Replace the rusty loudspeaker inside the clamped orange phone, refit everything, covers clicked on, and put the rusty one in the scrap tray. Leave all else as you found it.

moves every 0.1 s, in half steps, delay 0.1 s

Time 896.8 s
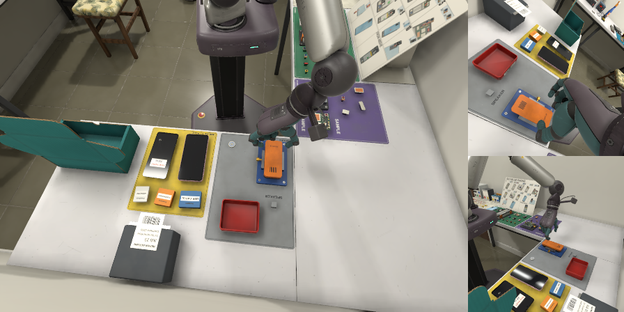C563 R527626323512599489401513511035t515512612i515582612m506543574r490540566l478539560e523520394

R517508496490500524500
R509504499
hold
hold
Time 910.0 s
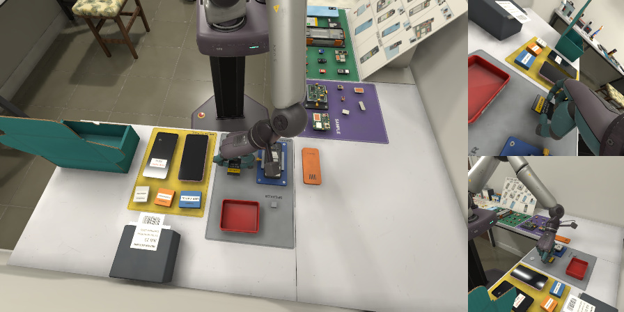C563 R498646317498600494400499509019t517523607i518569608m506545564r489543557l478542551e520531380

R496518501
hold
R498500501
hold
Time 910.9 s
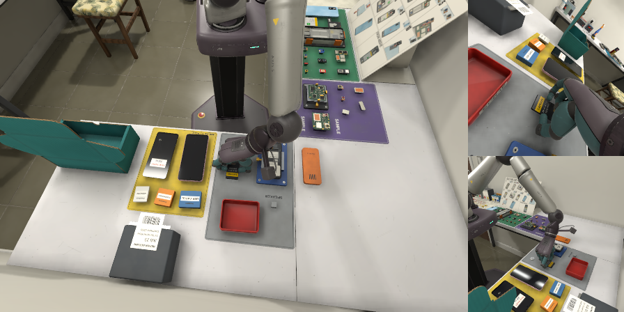C563 R498649317498600494400499509019t517523607i518569608m506545563r490543556l478542551e521533379

Rt500496500i500503500m500500501r500500501
Rt498494501i500506500
Rt499494500i499508500m500499504r500498503l500499504
Rm500500506r500498504l500499503
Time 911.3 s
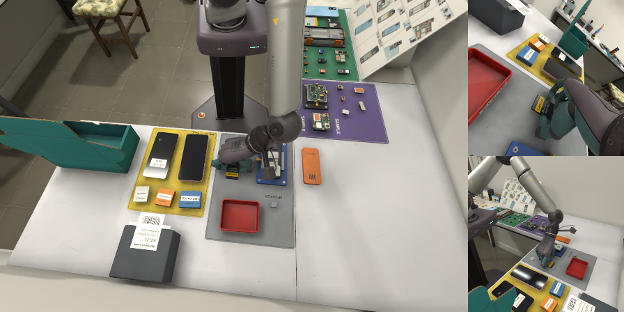C563 R498649317498600494400499509028t516517607i517575608m506545565r490542558l478541552e521533379

Rm500500506r500497504l501498506
R498498501m500499505r500499505l501499504
R498490501i499500500m500499504l500500503
R498478501r500501503l500500502
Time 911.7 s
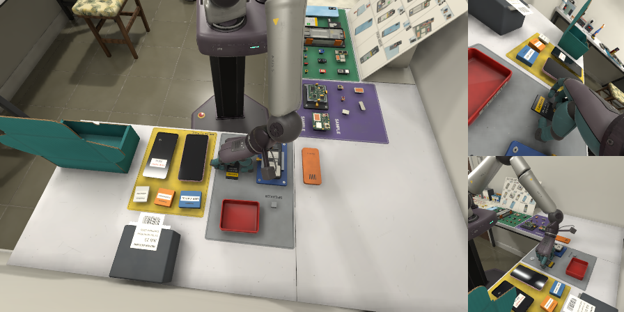C563 R498649316498600494400499509030t516516607i516578608m506544573r490540564l478540558e521532379

R506458501
R517442500503500500500m500500501
R542438497504500499500r500500501l501500501
R567446495506500498500
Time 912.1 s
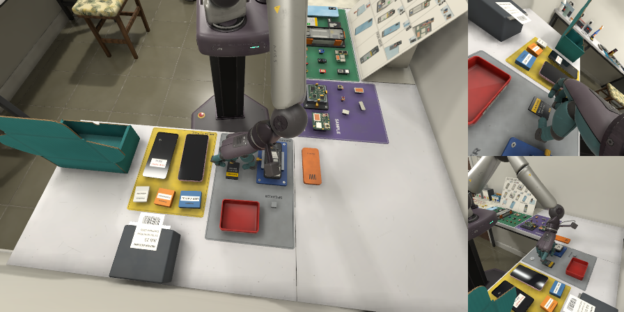C563 R501640316498600495400499509030t516516607i516578608m506544574r490540566l478539559e521528383

R590466493506500498500e517508500
R602484489506500498500
R602504489506502498500
R592516492
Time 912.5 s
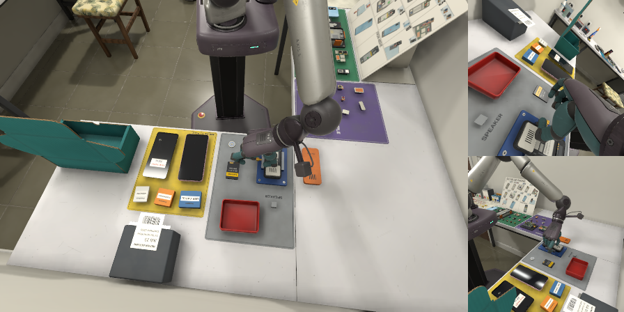C563 R518637315499600498400499509030t516516607i516578608m506544574r490540566l479539560e525531382

R564526494503500498500
R538532498
R512532499
R503524500
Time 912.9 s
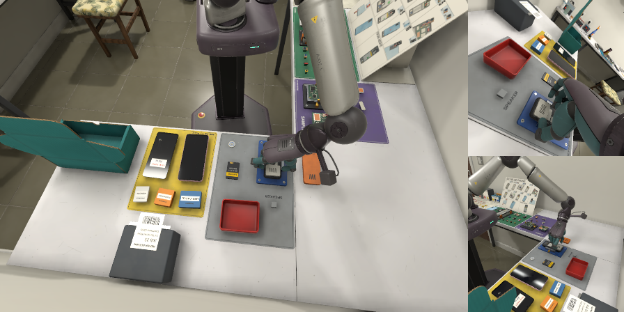C563 R527642314500600500400500510030t516516607i516578608m506544574r490540566l479539560e529537380

R498514501
hold
hold
hold
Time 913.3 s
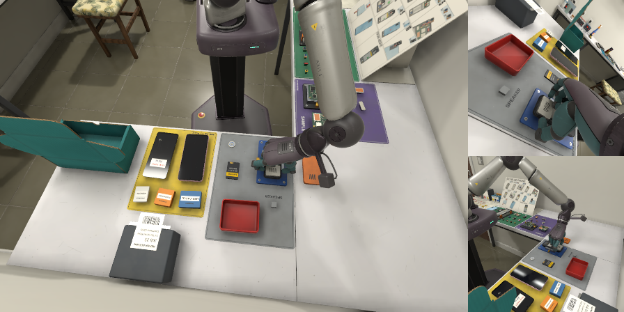C563 R527644314500600500400500509030t516516607i516578608m506544574r490540566l479539560e529538379

Rt500505500i500496500
hold
Ri501495500
Rt500503499i501496499
Rt501511497i502488496m500500497r500500497l500500498
Rt501519494i503482492
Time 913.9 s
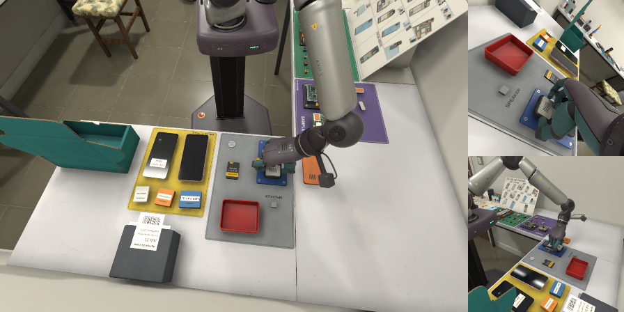C563 R527644314500600500400500509027t516517607i517574607m506544574r490540565l479539559e529538379

Rt501522493i503481492m500500497r500500497l501500497
Ri503482493m500500497r500500497
Rt502522492m500500497r500500497l501500498
Rm500500497r500500497l500500498
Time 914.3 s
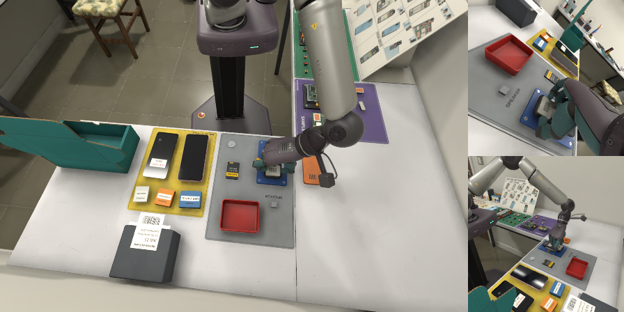C563 R527644314500600500400500509024t516519608i517572607m506544569r490540561l479539556e529538379

Rm500500497r500500497l500500498
Rm500500497r500501497l500500498
R498498501i504481492m500500497l500501498
Rm500500497r500501498l500501498
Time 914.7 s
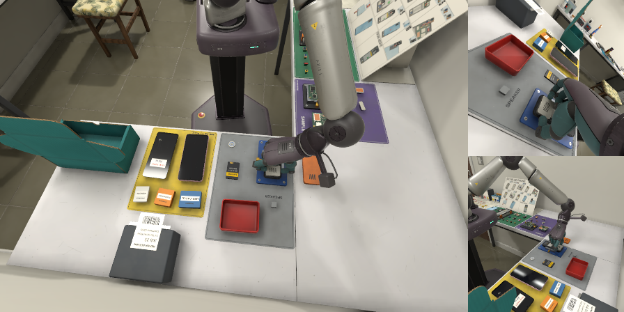C563 R527643314500600500400500509024t517520608i517572607m506544565r490541558l479540553e529538379

Ri503481492m500501498r500501498l500501498
Rm500501498
Rr500501499l500501499
Rr499502499
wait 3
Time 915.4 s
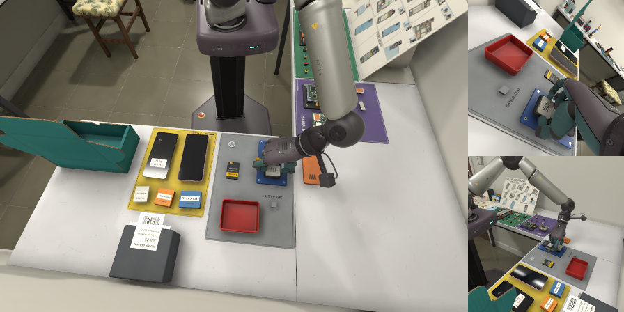C563 R527643314500600500400500509024t517520608i517572608m506545563r490543556l478542551e529538379

R498496501
R498494501
R498492501t501521491
R498490501i503481491
R497486500
R497480500
R498476501t502520491i504479490
R498480504
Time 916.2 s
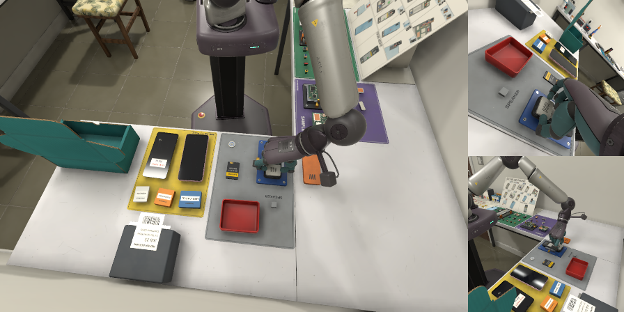C563 R527641313500600500400500509021t517522607i518572608m506545563r490543556l478542551e529536380

R498488504
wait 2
R498498501
hold
R497496500t502519493i499481491
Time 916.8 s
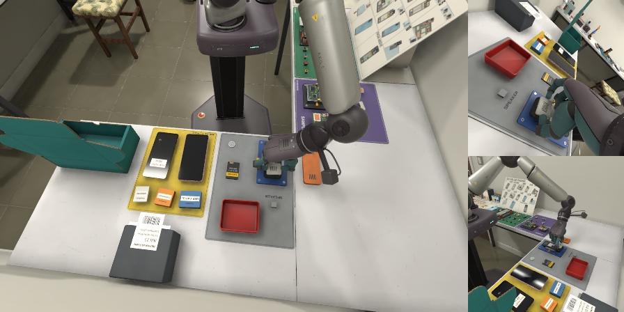C563 R527639314500600500400500509021t517522607i521571608m506545563r490543556l478542551e529536381

R489488495t502516494i499483493
R472482485497502500500t502514495i500485494
R447480466497506500500t501513495i502487495
R423490449494508499500t500512495
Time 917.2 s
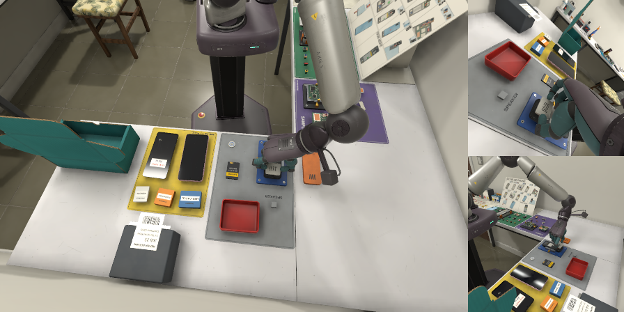C563 R524637312500600499401500510021t519522608i517571608m506545563r490543556l478542551e527535380

R412508440493510500500i501488495
R416530446493510500500t500511496
R439552462494508502500i501489495
R463560479496506501500
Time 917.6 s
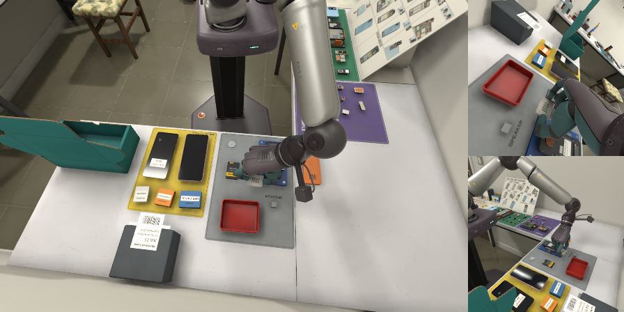C563 R510640302500600496401501516022t518521607i517571608m506545563r490543556l478542551e522540374

R484554491t499511496
R493536497
hold
hold
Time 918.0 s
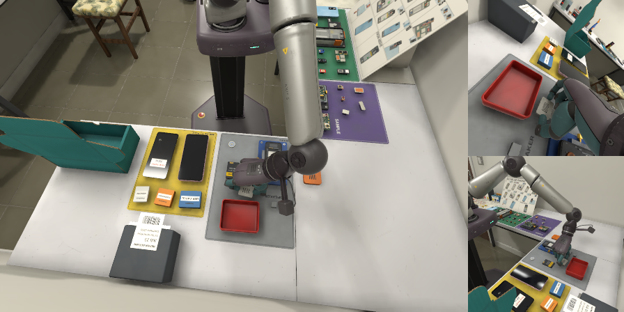C563 R508648300499600495402500518022t518521607i517571608m506545563r490543556l478542551e523545371

hold
hold
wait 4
Rt500507498i501493498
Rt500502500i500498500
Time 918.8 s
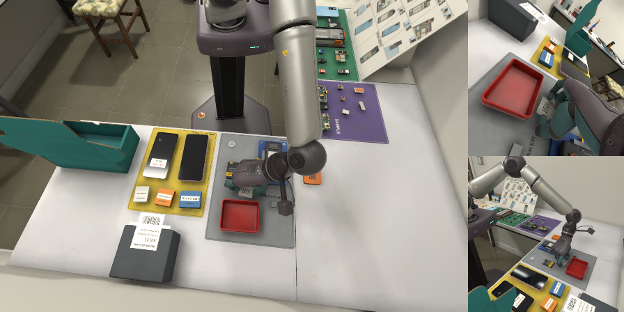C563 R507649300499600494402500518022t518521607i517571608m506545563r490543556l478542551e523545371

Rt500498500i500502500
Rt499496500i499504500
Rt499494500i499507500m500500501r500499501l500500501
Rt499496500m500499505r500498504l500498504
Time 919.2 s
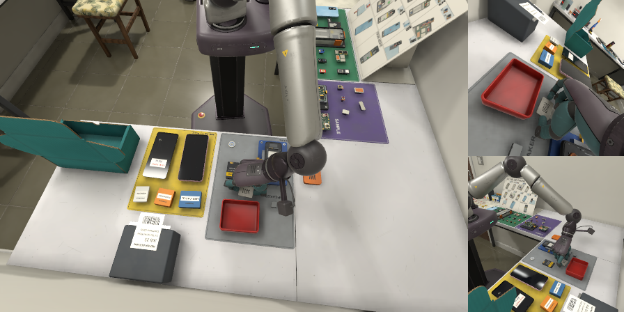C563 R507649300499600494402500518028t517517607i516575608m506545563r490543556l478542551e523545371

Rm500499506l500499503
Rm500500506r500499506l501499505
R500496500m500500506
R498486501m500500505r500499504l500500503
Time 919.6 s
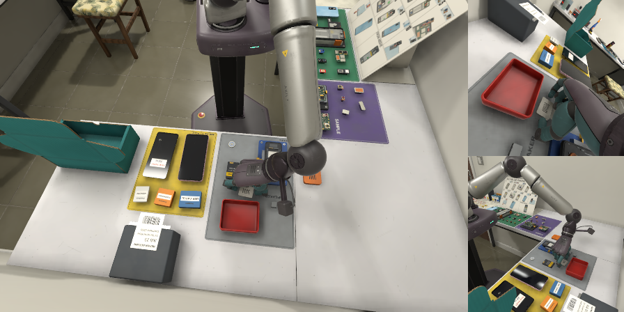C563 R508649300499600494402500518030t516516607i516578608m506544571r490541562l478540557e523545371

R498476501r500499503l500500502
R500470503m500500502r500500502
R500474503r500500502
R498482501
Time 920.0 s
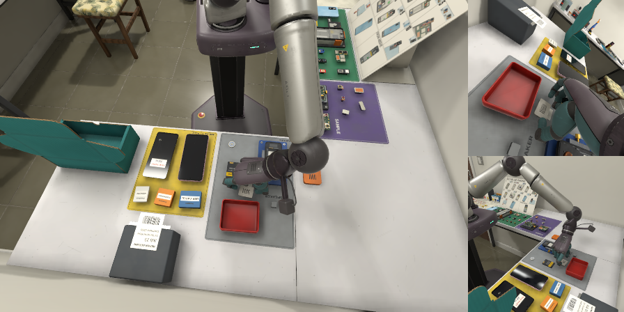C563 R508645300499600494402500518030t516516607i516578608m506544574r490540565l478540559e523543372

Rl501499501
hold
hold
R500490503t499502499i500498499e492496499
R501478504t501509499i501493500
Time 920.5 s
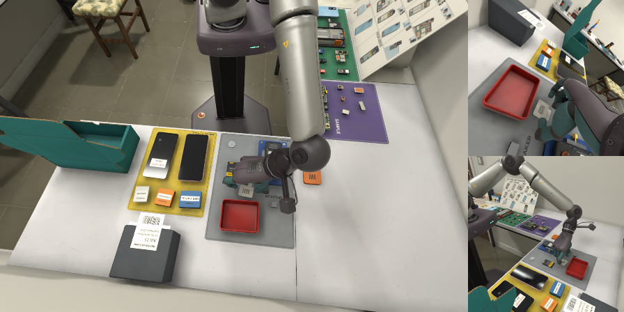C563 R508644300499600494402500518030t516516607i516578608m506544574r490540566l479539560e522542373

R511464512502498499500t500503499i501497499m500500499r500500499l500500499
R525458522502496499500t500502500i500496500m500499500l501500500
R551466538504494499500t500501500i500495500m500499500l501500500
R571478553506492501500t500502500m500500501
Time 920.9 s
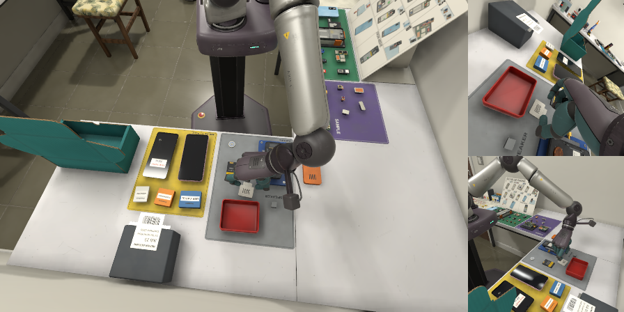C563 R510638302500600495401501516022t516521606i517572607m506543574r490540566l479539559e522538376

R582496558507490500500t500502500
R576510557507490500500m500501500
R553524541t501504499i501496499m500500498r500501499l500500499
R530534525t501503500i500499500m500500499r500501500l500500501
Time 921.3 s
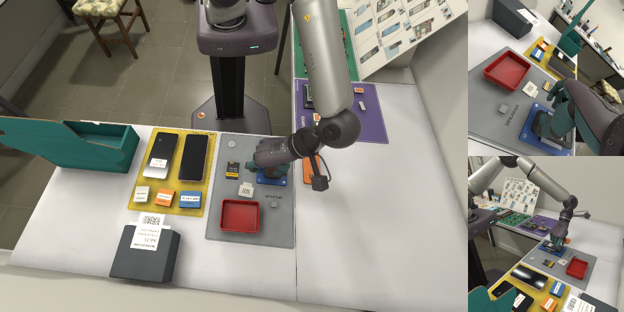C563 R524638311500600499401500511018t516523606i517568607m506544574r490540566l479539559e528536380

R512532511502498499500t500502499i500497499l499500500
R503526505t500500501i499502501m500500501r500500501l500500501
hold
hold
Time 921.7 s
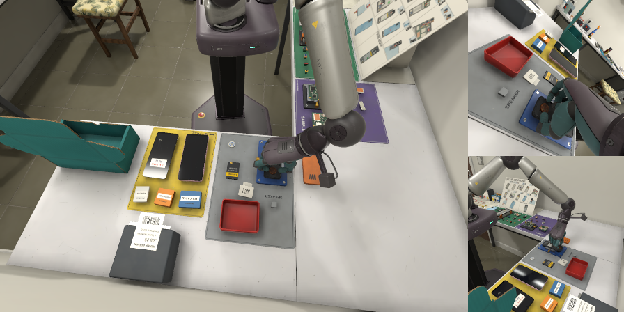C563 R527643313500600500400500510014t517526606i517567608m506543574r490540566l478539560e530538380

R498500501
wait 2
Rt501505500i501495500
hold
Ri501495500
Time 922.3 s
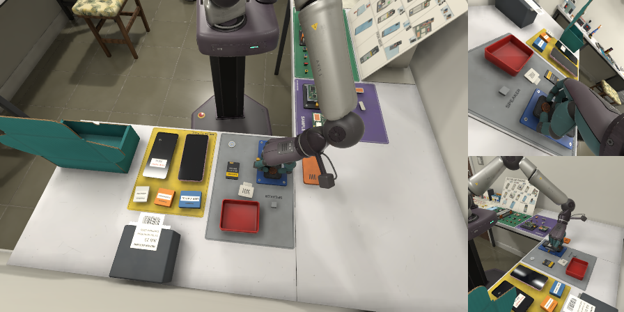C563 R527644313500600500400500510010t518529607i518565608m506543574r490540566l479539560e530538379

Ri501495500
Rt499501500i500495500
Rt500499499i500498499r500500499
Rt500502497i500497497m500500498r500500498l500500498
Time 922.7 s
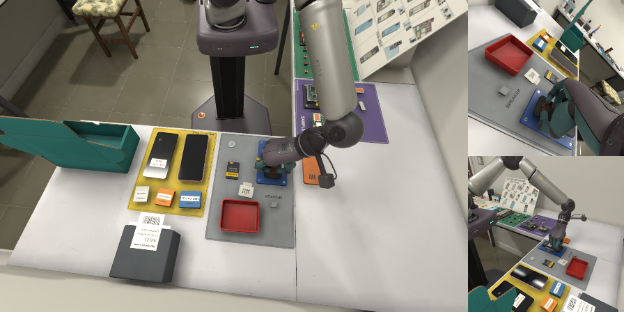C563 R527643313500600500400500510008t517529607i518562609m506543574r490540566l479539560e530538379

Rt501505497i501495497m500500497r500500497l501500497
Rm500500497r500500497
Rt500504498m500500497r500500497l501501497
Rt500502499i501496498m500500497r500500497
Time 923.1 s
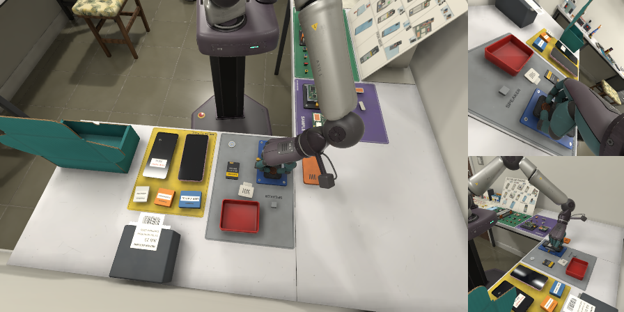C563 R527644313500600500400500510008t518530606i518562608m506544571r490540563l479539556e530538379

Rm500500497r500500497l500500498
Rm500500497r500501498l500501498
hold
R498494501
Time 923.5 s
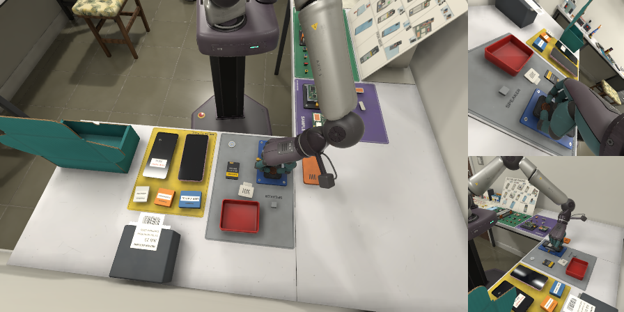C563 R527643313500600500400500510008t518530607i518562608m506544567r490541560l479541554e530538379

R498484501
R492472496500496500500
R483460483500488500500
R466460462500478500500
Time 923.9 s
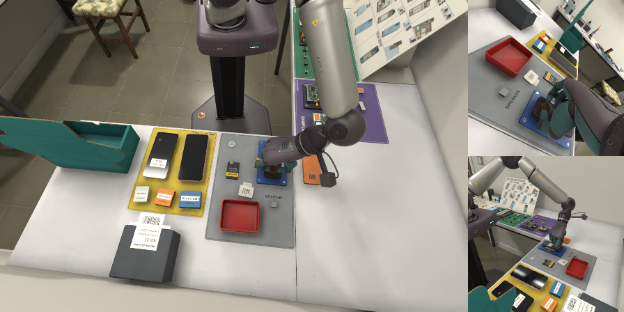C563 R526640312500600500400500507008t518530607i518562608m506544567r490541560l479541554e529536380

R453468443500468500500
R444480430500462500500
R442490428499458498500e462500480
R442496428497458500500e461502479
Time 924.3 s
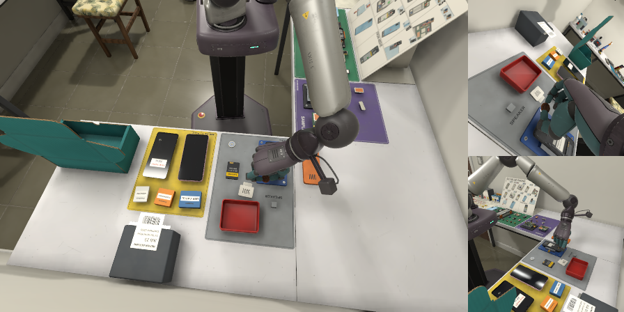C563 R518636301500600501401500486008t518530607i518562608m506544567r490541560l479541554e524535379

R444498430497458500500i500495498r500501499
R444500430498458501500t500503498i501494498m500501499r500501498l500500499
R441506426500460500500t500504498m500501498l500500498
R447514435500466500500i501493497m500501498r499501498l500501498
